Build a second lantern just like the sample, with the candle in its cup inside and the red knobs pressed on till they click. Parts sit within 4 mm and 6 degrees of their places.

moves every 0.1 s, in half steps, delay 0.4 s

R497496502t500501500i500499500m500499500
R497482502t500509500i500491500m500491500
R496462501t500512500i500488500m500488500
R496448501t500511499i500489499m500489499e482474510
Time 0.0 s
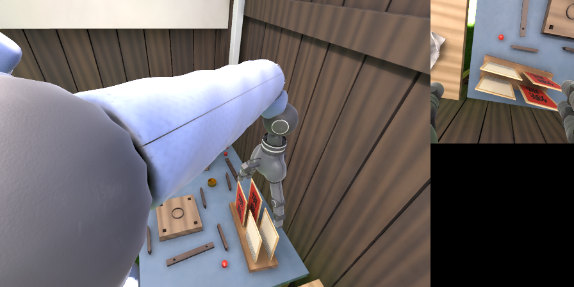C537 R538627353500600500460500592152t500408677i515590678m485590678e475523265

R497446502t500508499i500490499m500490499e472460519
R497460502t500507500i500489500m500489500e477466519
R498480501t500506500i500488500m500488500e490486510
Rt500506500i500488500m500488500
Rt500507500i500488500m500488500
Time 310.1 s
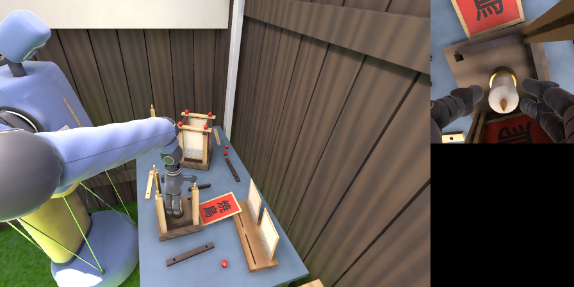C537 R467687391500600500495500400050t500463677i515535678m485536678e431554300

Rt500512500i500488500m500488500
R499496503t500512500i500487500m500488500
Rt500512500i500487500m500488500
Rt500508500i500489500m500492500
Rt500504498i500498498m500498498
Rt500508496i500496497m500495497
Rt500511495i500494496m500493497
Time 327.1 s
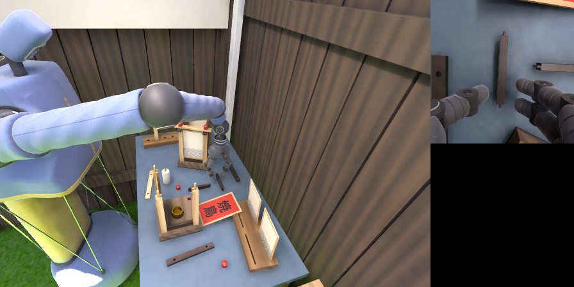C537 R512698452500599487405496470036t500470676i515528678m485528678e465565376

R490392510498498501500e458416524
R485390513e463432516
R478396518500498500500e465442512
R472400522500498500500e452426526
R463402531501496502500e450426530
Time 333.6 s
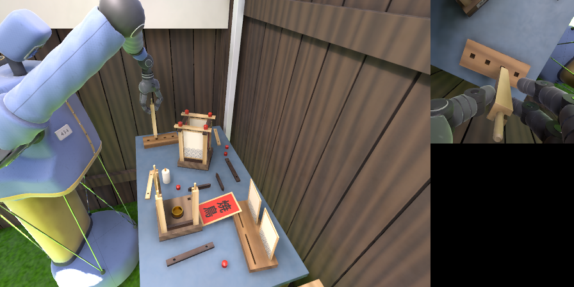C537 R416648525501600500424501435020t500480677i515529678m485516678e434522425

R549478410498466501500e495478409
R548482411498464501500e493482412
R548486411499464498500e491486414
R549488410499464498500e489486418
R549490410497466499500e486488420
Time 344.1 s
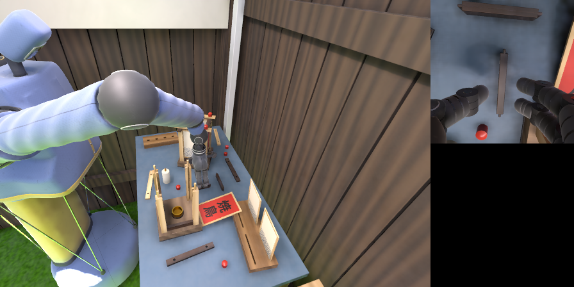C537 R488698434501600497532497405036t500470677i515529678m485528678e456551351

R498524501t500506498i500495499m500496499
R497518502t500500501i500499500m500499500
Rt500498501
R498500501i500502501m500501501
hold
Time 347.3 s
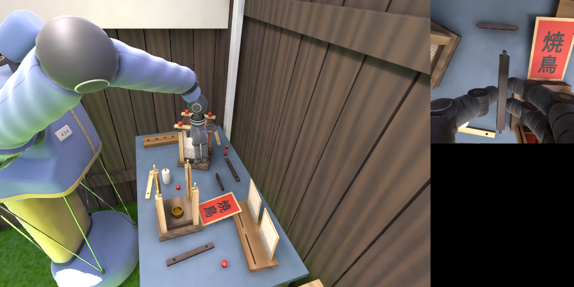C537 R487657432502600497530496405007t500485676i515514678m485514678e439527345

R445434446e440472442
R435462435e443488432
R432490433498502501500e451502427
R440522442e472516435
R455542456e489524449
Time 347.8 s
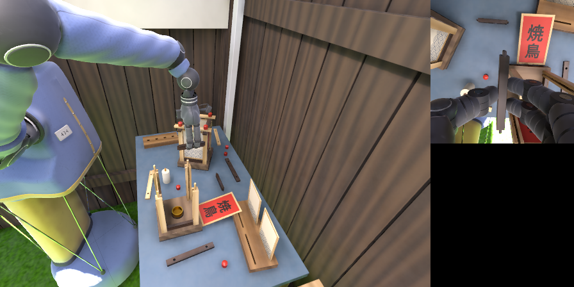C537 R479632423502600497530496405007t500485676i515514678m485514678e423514334

R474544477
R488530494
R497514502
hold
hold
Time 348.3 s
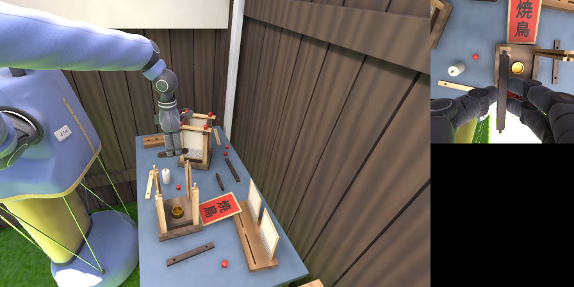C537 R463632407502600497529496404007t500485676i515514678m485514678e412514317

hold
hold
R497502502
R495506503500502500500
R495508503
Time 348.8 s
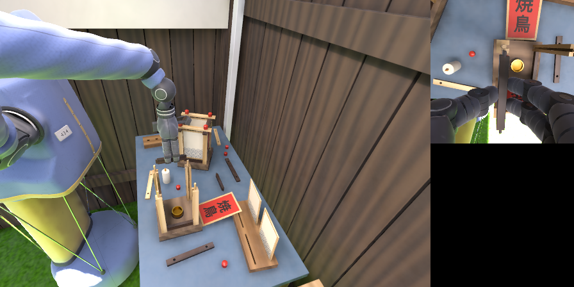C537 R462637406502600496529496404007t500485676i515514678m485514678e413517316

R495508503
R497508502
R498508501
R497508502
R497508502
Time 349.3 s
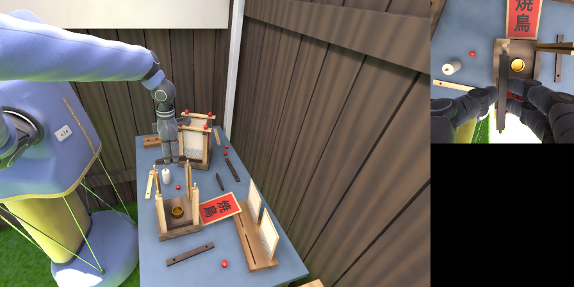C537 R462638406502600496528496404007t500485676i515514678m485514678e414517315

R498508504
R498508504
R498508501
R498508501
R497508502
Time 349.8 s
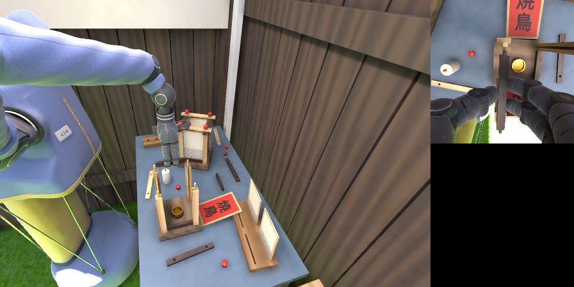C537 R462641406502600496528496404007t500485676i515514678m485514678e416519315

R497508502
hold
hold
hold
R498500501
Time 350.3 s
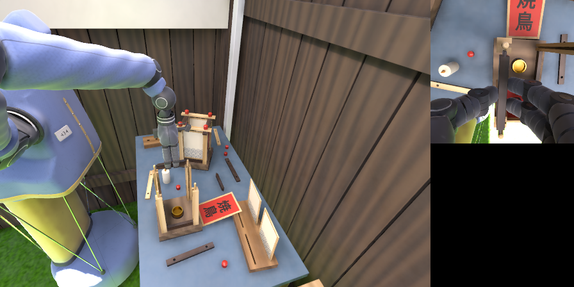C537 R462644406501600496528496404007t500485676i515514678m485514678e417520315

R499504503500498500500e503502501
R499506503
R498502501500498500500
R498502501
R498504501
R497506502
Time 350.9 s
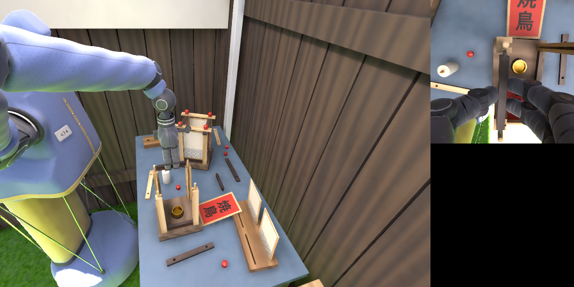C537 R462645406501600496529496404007t500485676i515514678m485514678e418521316

R497504502
R499504503
R499506503
hold
R497500502
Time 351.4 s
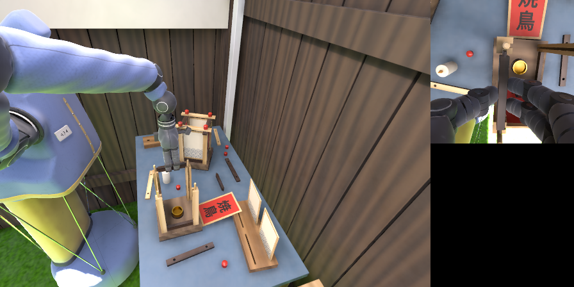C537 R462647406501600496530496405007t500485676i515514678m485514678e419521316

hold
hold
hold
R499512503497500499500
R498528504
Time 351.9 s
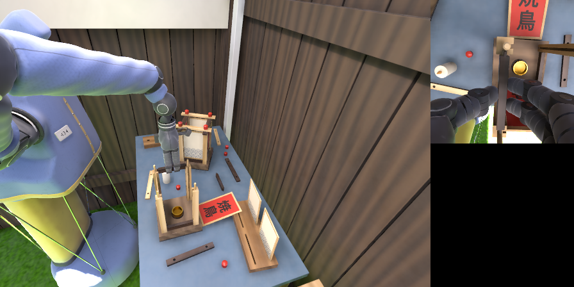C537 R462649406501600496530496405007t500485676i515514678m485514678e419522316

R498544504493500497500
R498552504491500497500e534512532
R496558505491500497500e538514537
R496558505491500497500
R495558503492500496500
R497556502495500496500
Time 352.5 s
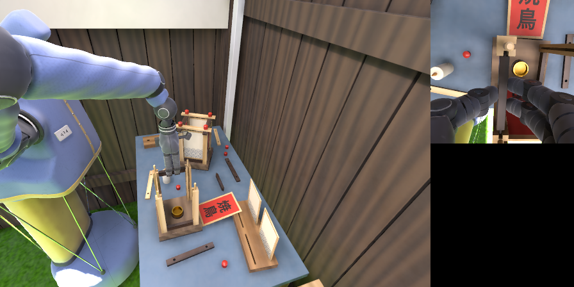C537 R462655406502600494530493405007t500485676i515514678m485514678e423524319

R497556502
R498556501499500498500e532534514
R498558501e531536513
R498558504e530540508
R497558502e533556499
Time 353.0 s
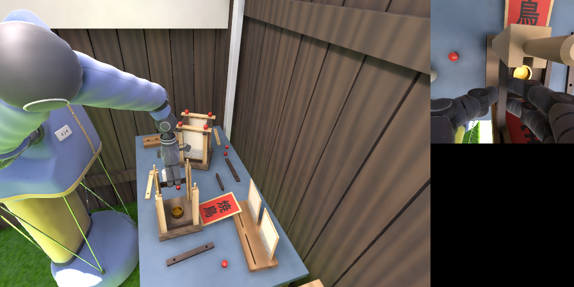C537 R462671406504599486529486405007t500485676i515514678m485514678e434530328

R498556501e538578481
R498550501e533572482
R498540501500500500500
R497526502
R495516503
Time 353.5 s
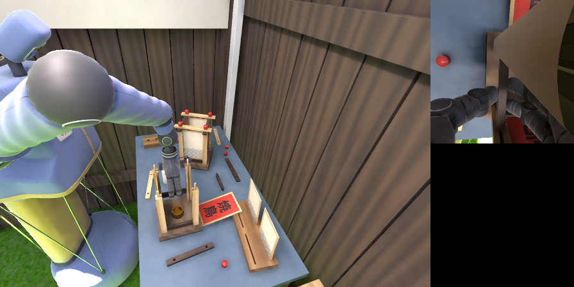C537 R462688406504599485529485406007t500485676i515514678m485514678e443540332

R497506502
hold
R498498501
hold
hold
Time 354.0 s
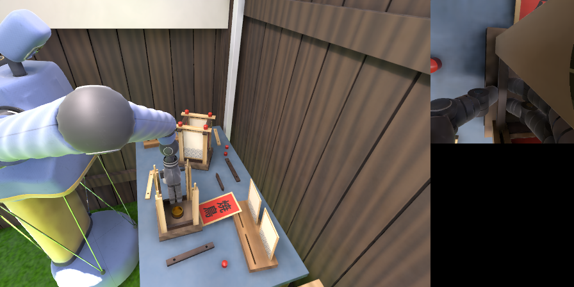C537 R462698406504599486529485406007t500485676i515514678m485515678e449551331

Rt500506498i500494498m500495498
Rt500501500i500499500m500499500
Rt500499500i500501500m500501500
Rt500498500i500502500m500502500
Rt500497500i500503500m500503500
Rt500495500i500506500m500505500
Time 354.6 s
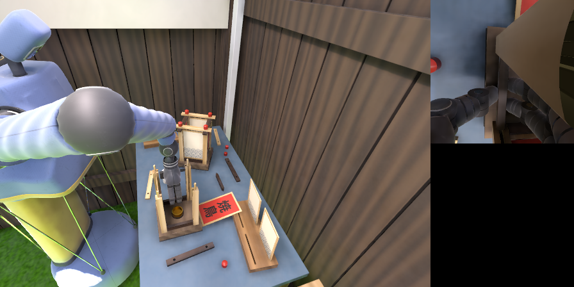C537 R462698406504599486529485406007t500485676i515514678m485515678e449552330

Rt500494500m500505500
Rt500494500
Rt500495500
Rt500497500
Rt500501500
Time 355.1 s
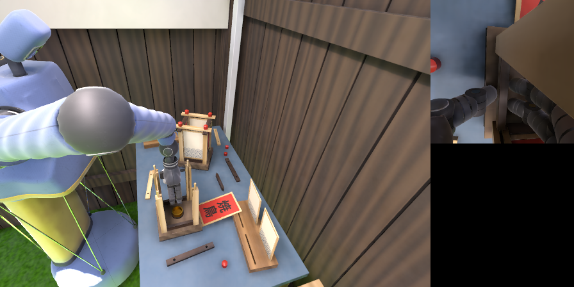C537 R462698406504599486529485406016t500480676i515519678m485519678e449552330

hold
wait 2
R498476504t500499500i500501500m500501500
R498450504t500497500i500503500m500503500
R497422502
R498402501e456440482
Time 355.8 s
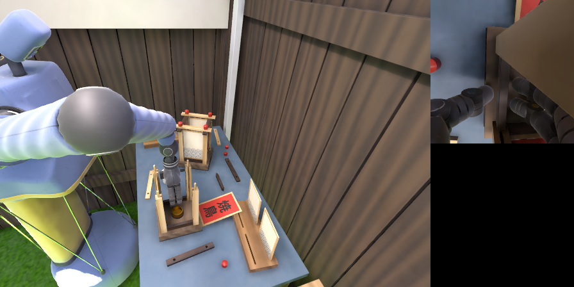C537 R462698406504599486529485406022t500477676i515522679m485522678e449552330

R498390501e449432482
R499386503e447436483
R502386503498502501500e448440485
R505388504498504501500e450444488
R510386510501508502500e452446494
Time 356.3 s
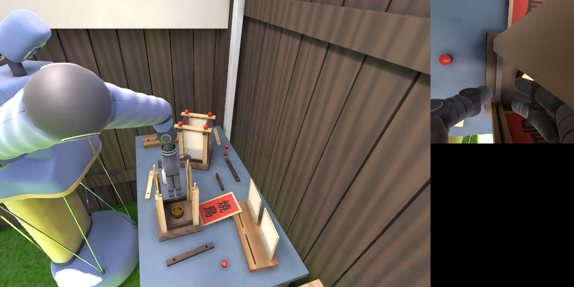C537 R462680406505599486529485406028t500474676i515525679m485524678e442542328

R514388512501512502500e458450502
R522394521501520502500e457440525
R531404527501528502500e460436545
R539426531501534502500e485460545
R543454534501538502500e509488538
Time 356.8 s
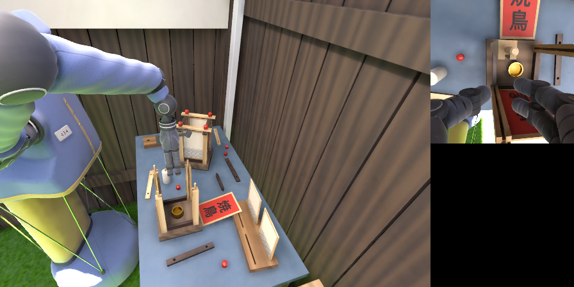C537 R463650407504599487525486404028t500474676i515525679m485525678e427524324

R544482532503538501500
R544498532502538499500
R543510534502538499500
R541520535502538499500
R540528533503538498500
